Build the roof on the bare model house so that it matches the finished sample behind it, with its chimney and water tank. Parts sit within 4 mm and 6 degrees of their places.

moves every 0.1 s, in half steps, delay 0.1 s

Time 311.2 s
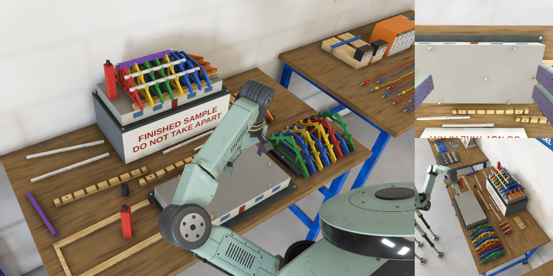C542 R540690440500600500418500443120e498665369

hold
R500494500
R500480500e500482500
R500466500e500464500
R500460500e498458500
R500468500e498464500
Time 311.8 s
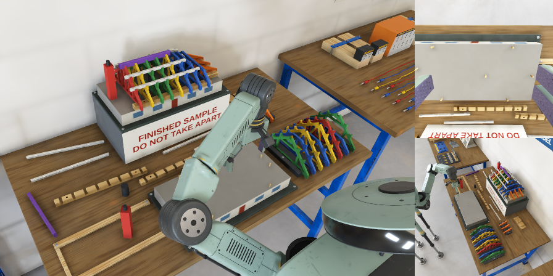C542 R540684440500600500418500443120e499661369

R500480500e500478500
R500494500
hold
hold
hold
R487512514500496500460
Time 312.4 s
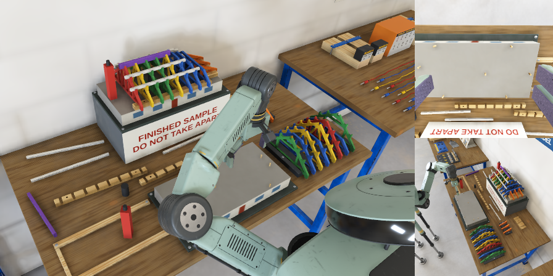C542 R540681440500600500418500443120e498656369

R474526528500490500460
R468536537500480500460
R465540542500470500460
R465540542500464500460
R463540542502464500460e493516517
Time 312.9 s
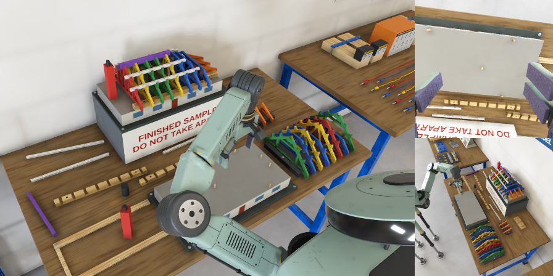C542 R533688448500600499427500432099e497658371

R463540542502464500460e487530526
R465540542502464500460
R465540542502466502500
R465540542500466502500
R463540542500464500500
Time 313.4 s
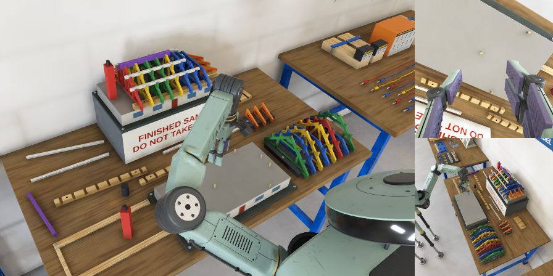C542 R523699459500600500454500411053e496663377

R463540542502464500500
R465540542502464500500
R465540542502464500500
R463542544502464502500
R463542542502466502500
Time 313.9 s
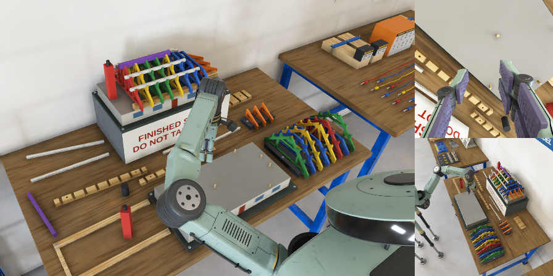C542 R514710471501600499486500401040e496667384

R465540542502466500500
R465538542502464500500
R466540540500464500500
R465540542502466500500
R465542542502466502500
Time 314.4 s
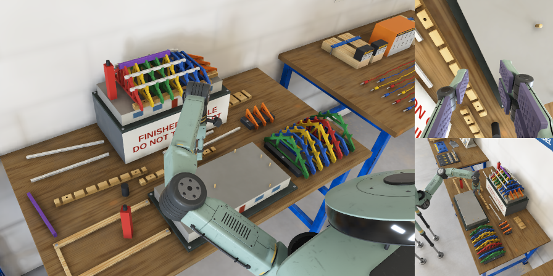C542 R504722482501600499520499402040e497672393

R466544538500466502500
R468546539502464500500
R470548537502466500500
R473556531502476502500
R479562524502486502500
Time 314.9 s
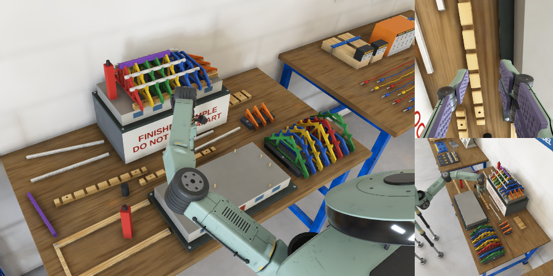C542 R494734493501600499551499414040e499679403

R489550512
R497536506502498500500
R500518500
R500506498500500500500
hold
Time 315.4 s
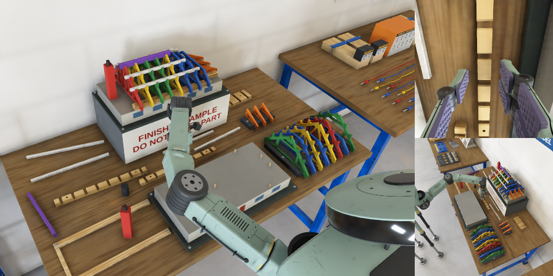C542 R492746497500600500557500418040e499685406

hold
R500518500
R500534500
R500534500
R500524500
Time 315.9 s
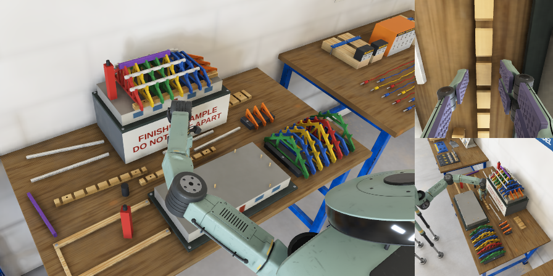C542 R492751496500600500557500418040e499687406

R500512500
R500504500
hold
hold
R500500500500500500469
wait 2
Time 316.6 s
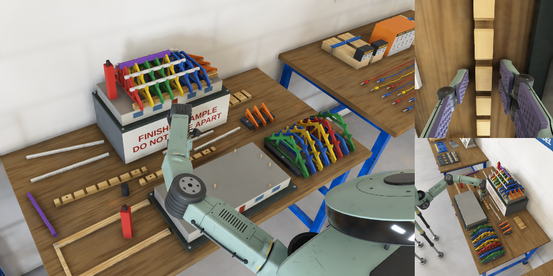C542 R492753496500600500557500418040e498689406

hold
hold
hold
hold
hold
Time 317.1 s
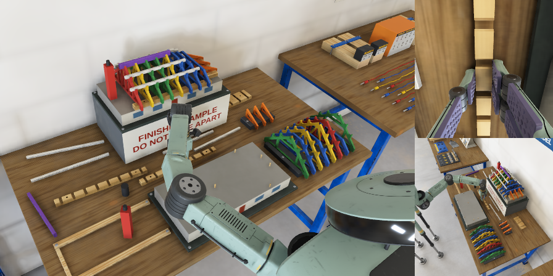C542 R492753496500600500557500418019e498689406

hold
hold
R500486500
R500470498
R505446495
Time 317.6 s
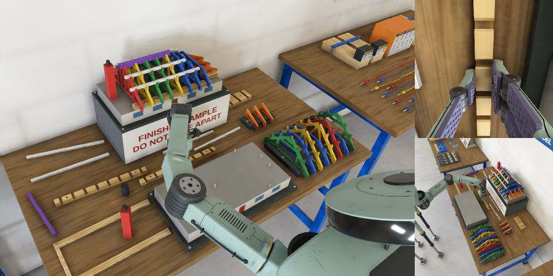C542 R492752496500600500557500418019e498688406

R514426489
R530420473
R545428458
R560442444
R567462438e484474446
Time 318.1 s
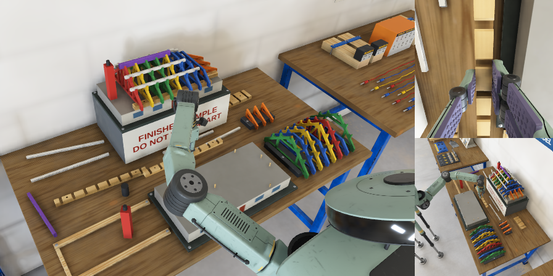C542 R498734491499600501557501418019e498677400

R572480433e480492447
R575490431e481496449
R575494431e486492455
R577496429e483510460
R577496429e484514466
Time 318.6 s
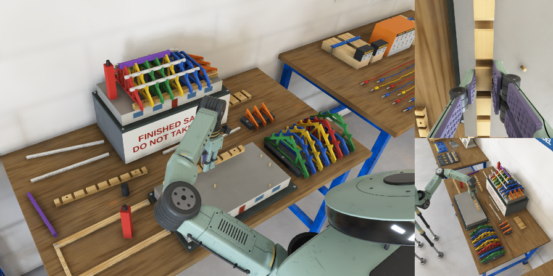C542 R518728473499600501557501418019e493673385

R575496431
R577498429
R577504431
R567512440
R555520450e493518495
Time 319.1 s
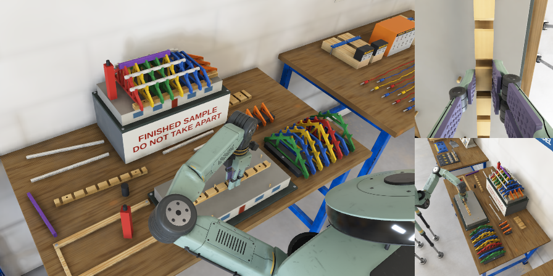C542 R538728454499600501557501418019e491672376

R537526466e487540506
R517526487e488536508
R505516497
R502504498
hold
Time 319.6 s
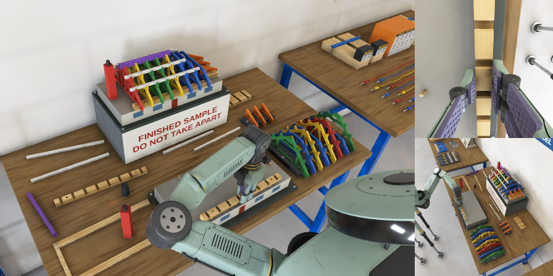C542 R547733446500600500557500418019e489678376

hold
R500502500
R500504498
hold
R500500500
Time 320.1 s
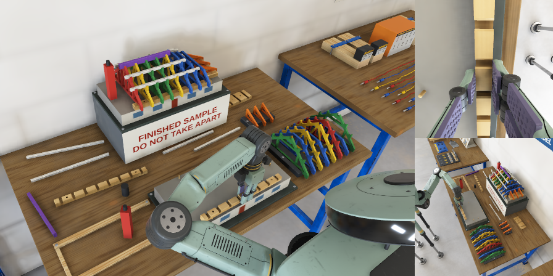C542 R547734446500600500557500418019e489678376

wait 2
R500502500
R500506500
R500510500
R500510500
R502510500
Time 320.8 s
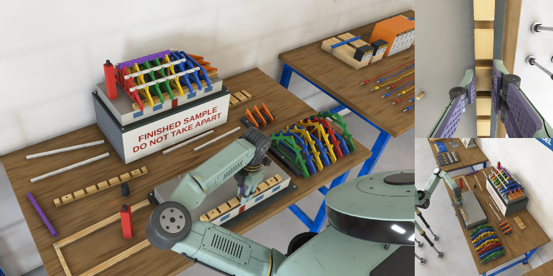C542 R547735446500600500557500418019e489678376

R500512500
R500512500
R500510500
R500506500
hold
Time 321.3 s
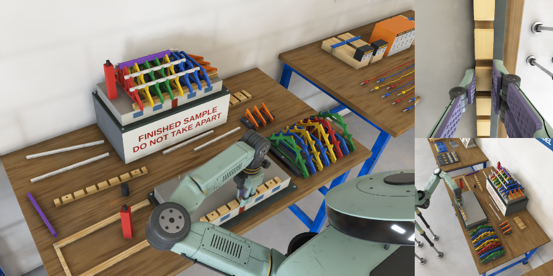C542 R547738446500600500557500418019e489680377

hold
R500500500500500500520
hold
hold
hold
